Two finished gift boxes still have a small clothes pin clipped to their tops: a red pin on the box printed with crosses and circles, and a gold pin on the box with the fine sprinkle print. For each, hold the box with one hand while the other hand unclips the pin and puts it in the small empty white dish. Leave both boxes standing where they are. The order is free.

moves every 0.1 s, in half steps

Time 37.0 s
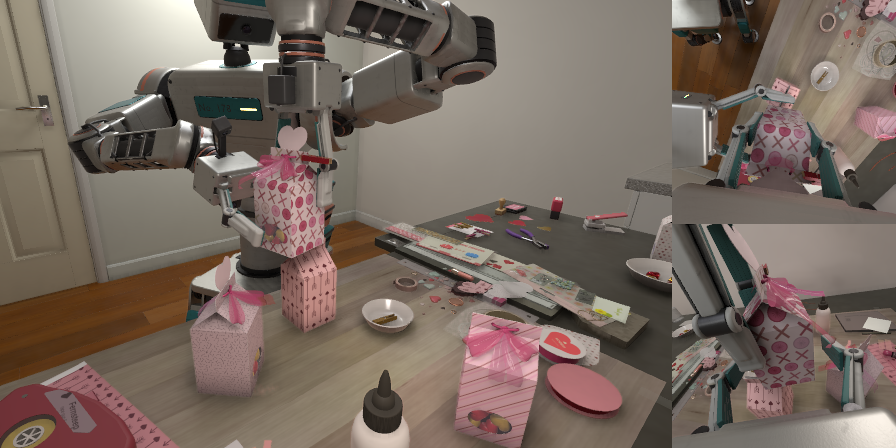C519 R484547384574534442438500421118e366534468 L488535389500600500579500439072e559481434

L500500500
R500500500500500500460
R500500500500500500460
R500500500500500500460
R500500500500500500471
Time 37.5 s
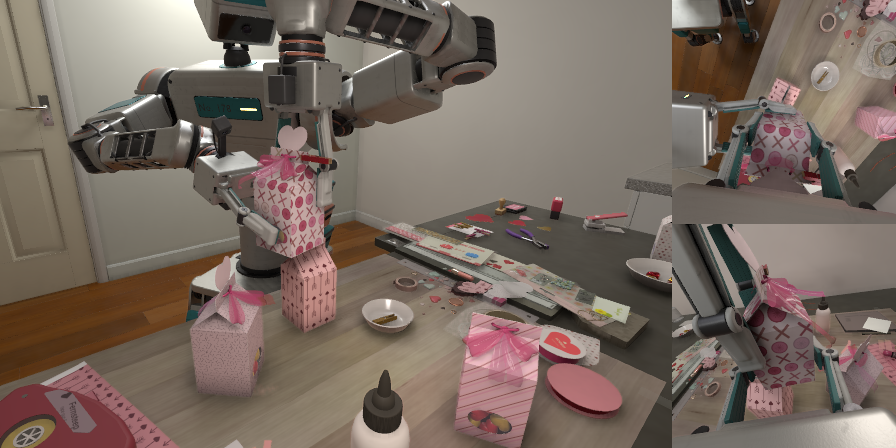C519 R484547384574534442438500421078e366534468 L488535389500600500579500439072e559481434

hold
hold
L500500500500502500497
hold
R499500499500500500497
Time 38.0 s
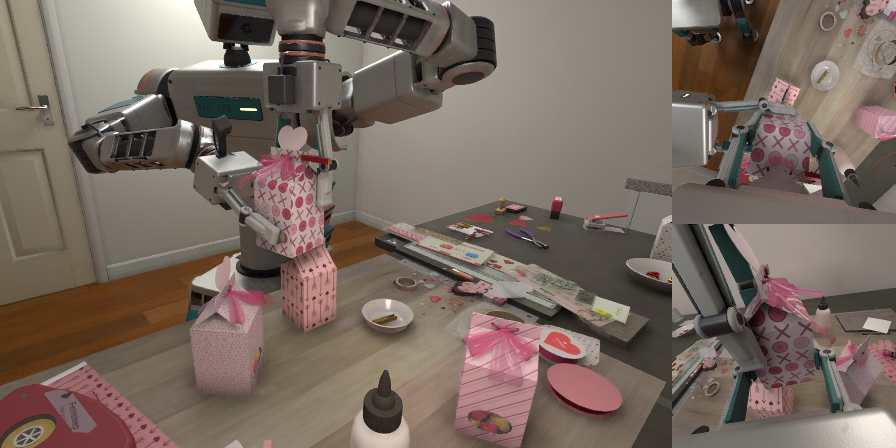C519 R484547384574534442438500421071e366534468 L488535389500600500579500438072e559481434

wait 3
R500500500
hold
hold
L501500501501500499527
hold
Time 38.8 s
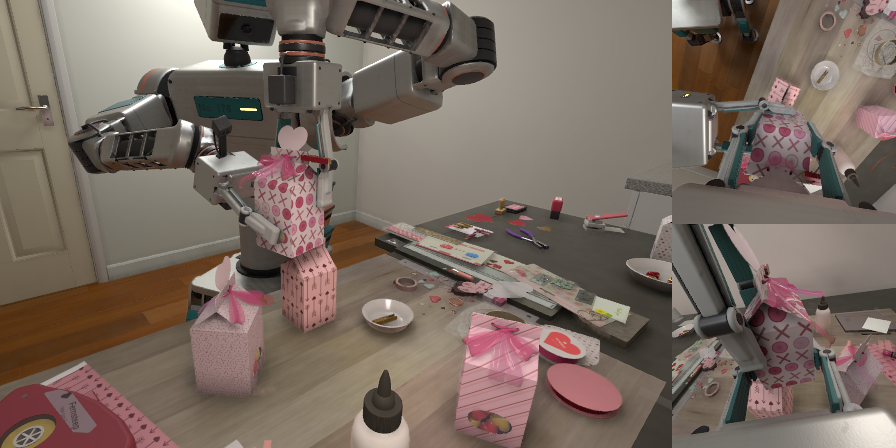C519 R484547384574534442438500421071e366534468 L488535389500600500579500438073e559481434

hold
hold
hold
hold
L500492503
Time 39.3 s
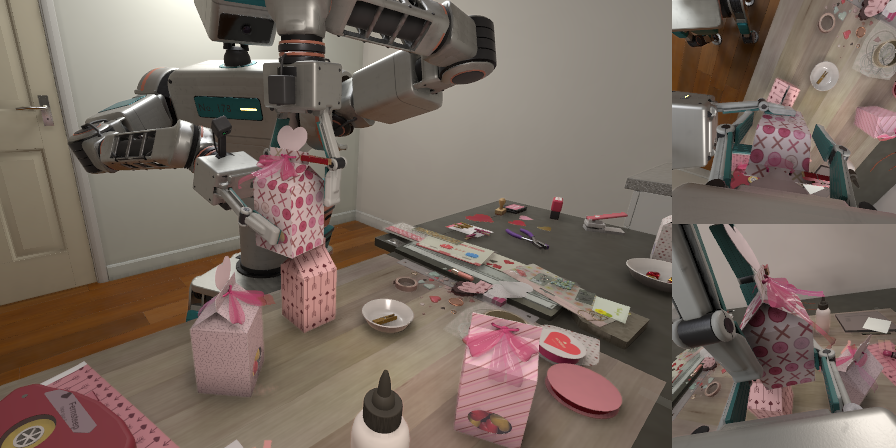C519 R484547384574534442438500421071e366534468 L489535389500600500579500438100e559481434

L503476506
L509448511
L516418518e506472520
L536408506
L563416480
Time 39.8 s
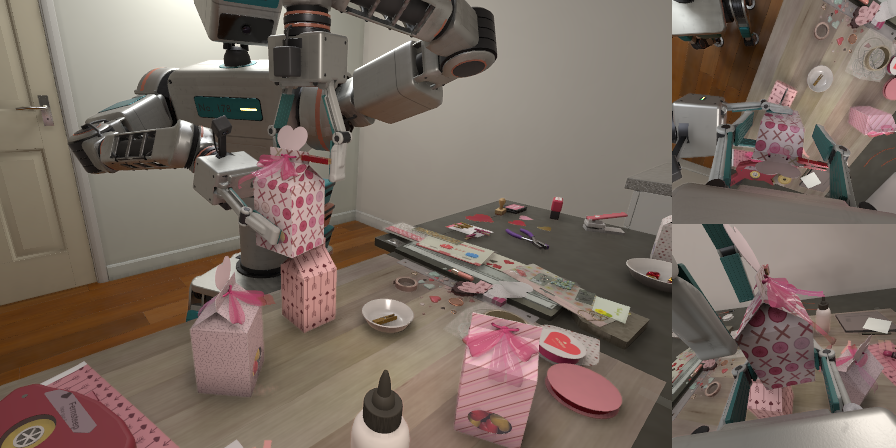C519 R484547384574534442438500421071e366534468 L491524391500600500579500438100e560477437

L585434451
L597452435
L589466435e509506505
L572476447
L548486463499512499460
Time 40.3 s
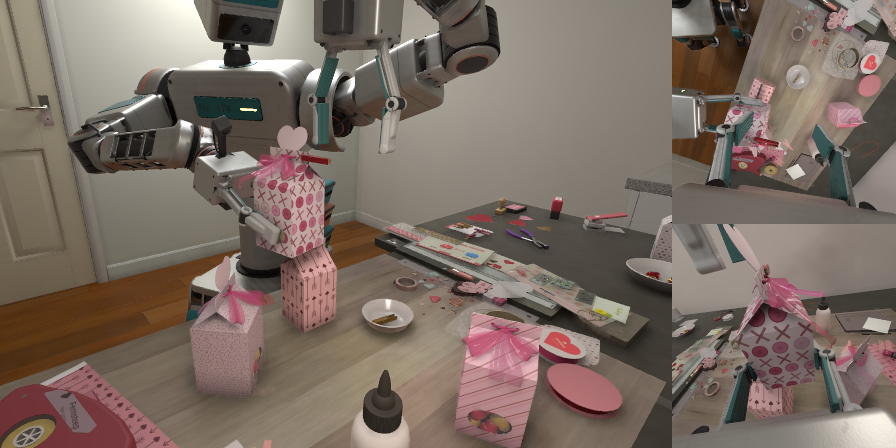C519 R484547384574534442438500421071e366534468 L508514381500600500579501438100e562476439

L528492479499536499460
L511496491499568499460e500500500
L504498498499596499460
L501500499500616500471e499500499
L500500500500628500500e500500500
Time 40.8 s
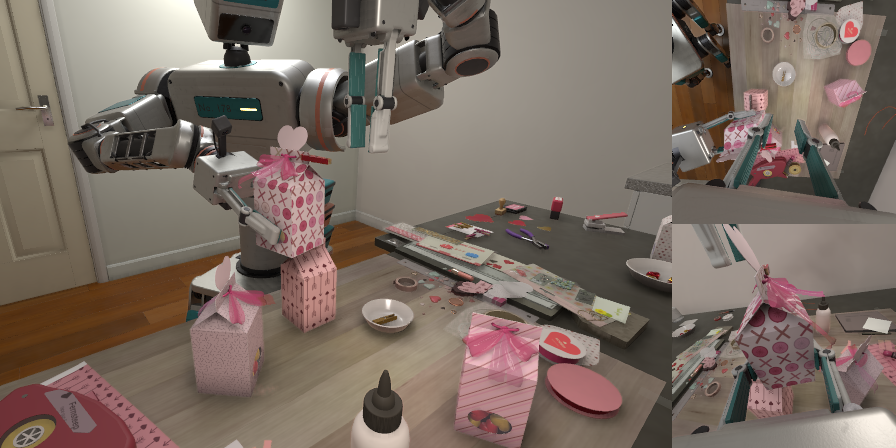C519 R484547384574534442438500421071e366534468 L511513378500600500543500410030e562477439

L500502500500632500500e500500500
L500500500500634500500e500500500
L500500500500626500500e500500500
L500500500500610500500
L494500497500582500500e496496499
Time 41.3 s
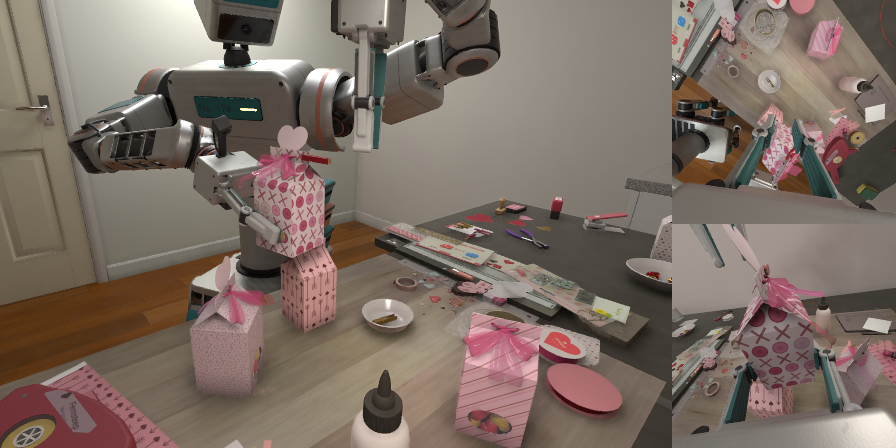C519 R484547384574534442438500421071e366534468 L511513378500600500458500409030e562477439

L483500492500548500500
L466500484
L447500475500508500500
L440500473
L444500475
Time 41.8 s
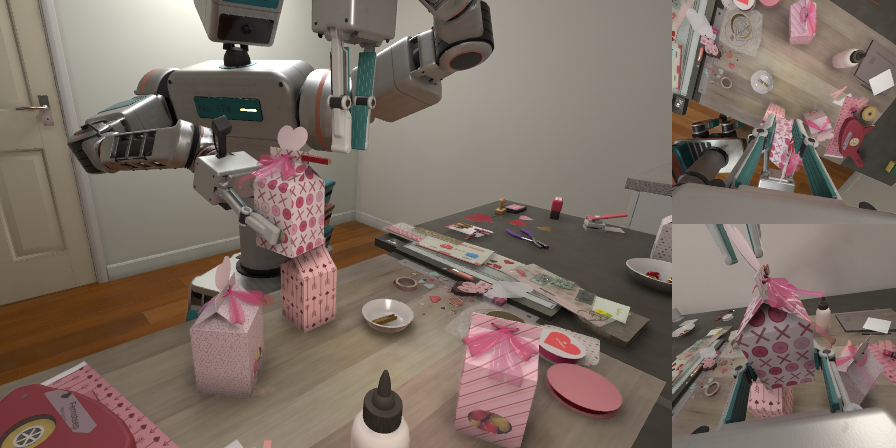C519 R484547384574534442438500421071e366534468 L504513375500600500440500420030e556474436

L460500481
hold
hold
hold
hold
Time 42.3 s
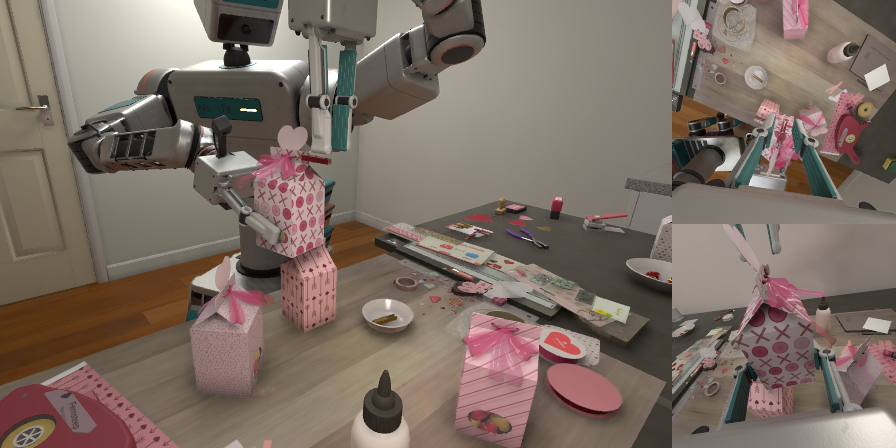C519 R484547384574534442438500421071e366534468 L499513373500600500440500420030e552472433

hold
L499512499
L497522497500502500500
L497528497
L498528496
L499520499
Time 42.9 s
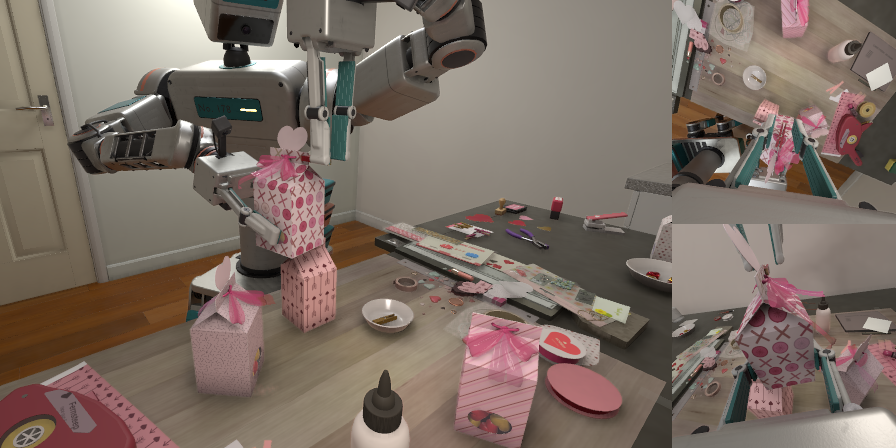C519 R484547384574534442438500421071e366534468 L499517372500600500439500421030e553474433

L499514499
hold
hold
hold
L500500500500500500470
hold
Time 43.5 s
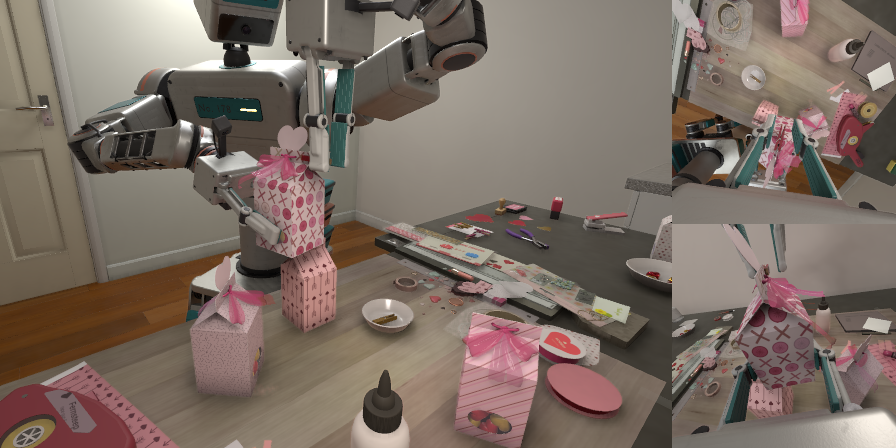C519 R484547384574534442438500421071e366534468 L499518372500600500439500421030e553475432

hold
hold
hold
hold
hold
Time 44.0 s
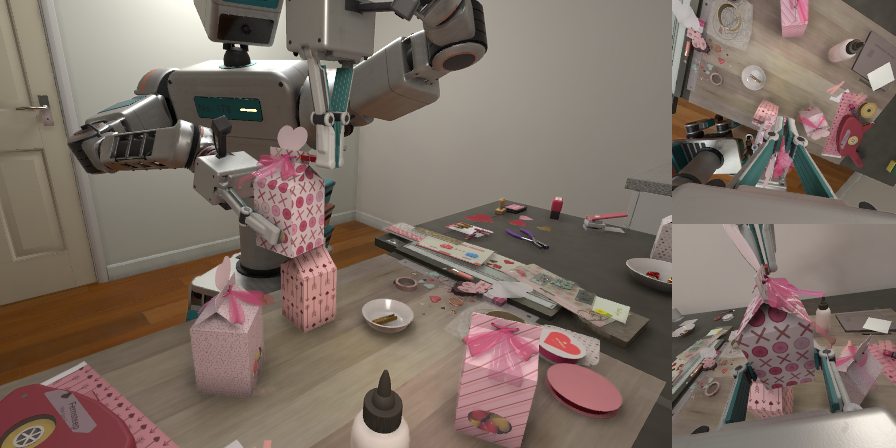C519 R484547384574534442438500421071e366534468 L499518372500600500439500421004e553475432

hold
L515498490
L531500479e506514497
L552510472499492501500
L564526475500484503500
L561544494500470503500
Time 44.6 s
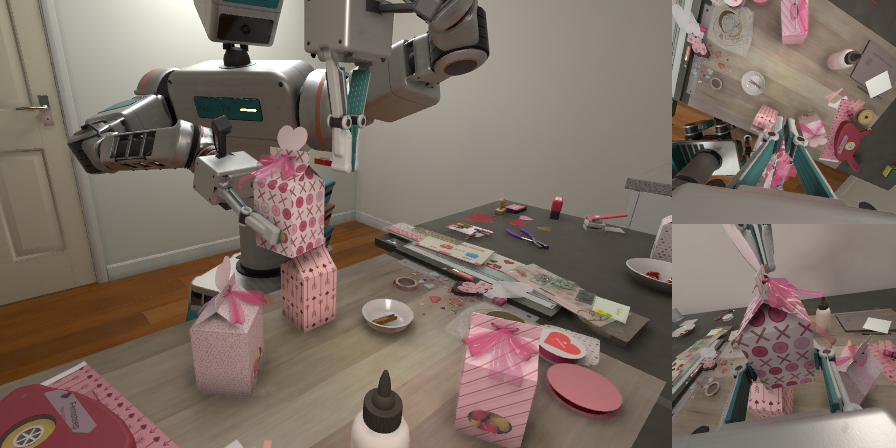C519 R484547384574534442438500421071e366534468 L505520368499600500442500419004e555477433

L549558516499460504500
L536568531500452506500
L532574539500450506500
L530576542502450507500
L528576540502450507500
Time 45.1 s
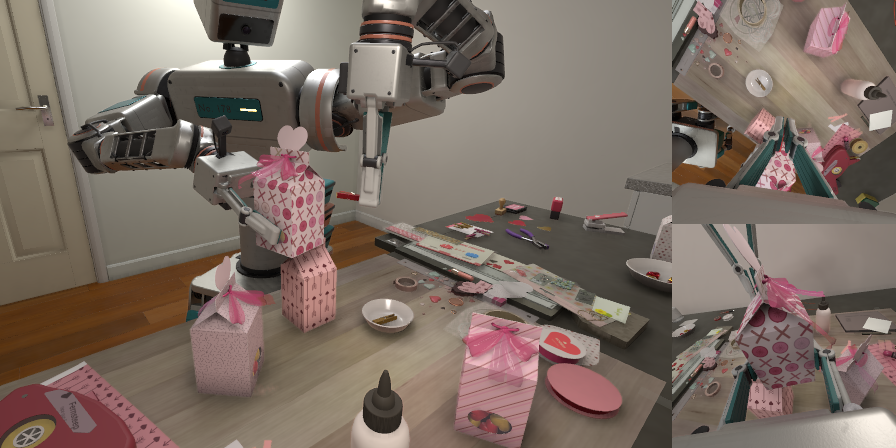C519 R484547384574534442438500421071e366534468 L513533373496600499469498405004e567486439

L527574542502450507500e555562538
L527574542502448507500
L530574542502448507500
L530574542500448506500
L530574542500450506500
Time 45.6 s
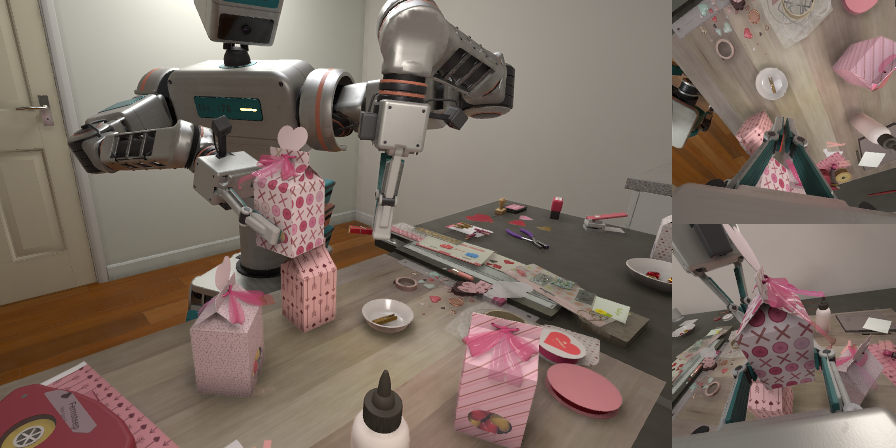C519 R484547384574534442438500421071e366534468 L519548382492600497505498400004e577498448

L528576543500450506500
L530578542502450507500
L527582542502450507500
L528592540502450507500
L527604539500454506500
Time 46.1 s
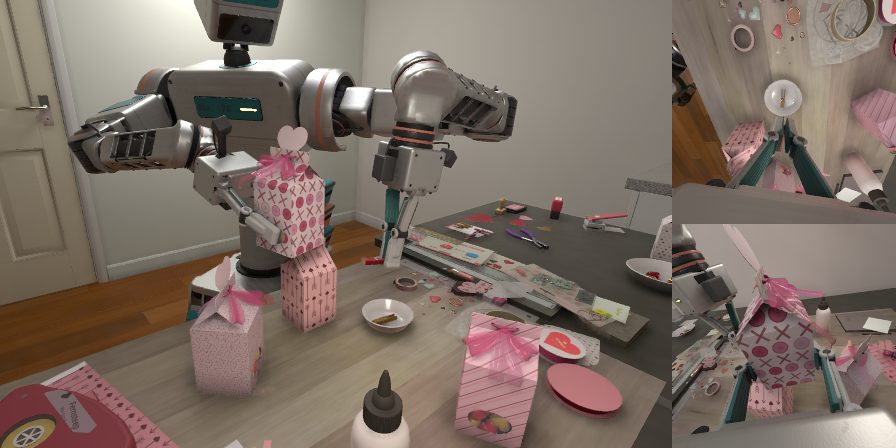C519 R484547384574534442438500421071e366534468 L525564390489599494539499408004e585511459

L519614529502466504500
L510612518500480503500
L504594507
L502570504
L501542501
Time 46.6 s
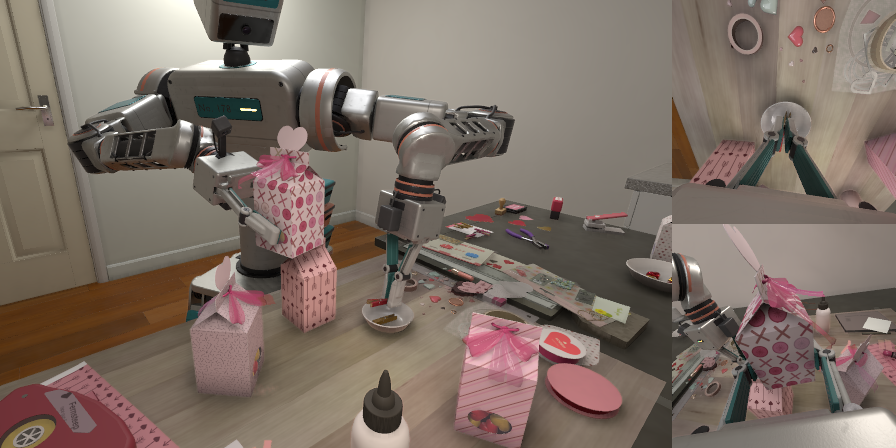C519 R484547384574534442438500421071e366534468 L527584394488599493553500415004e587519465

L500522500500500500511
L500510500
hold
hold
hold
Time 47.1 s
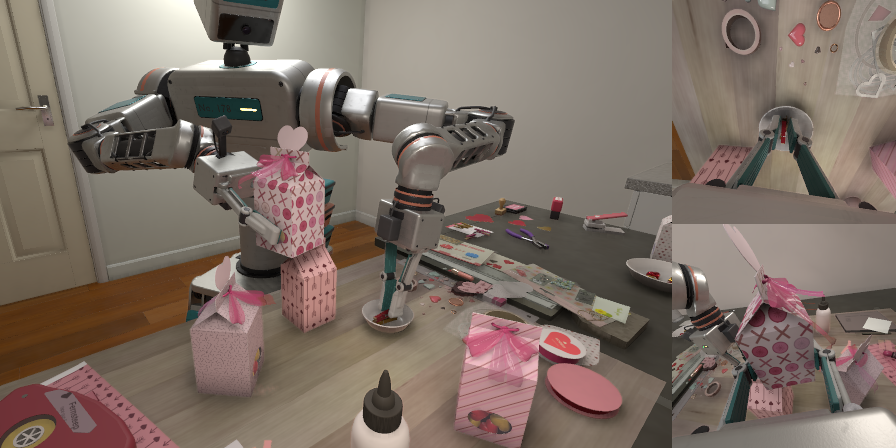C519 R484547384574534442438500421071e366534468 L527587394488599493552500415015e587519465

hold
L500482500
L500460500
L497424500500498500500
L490396502501496499540
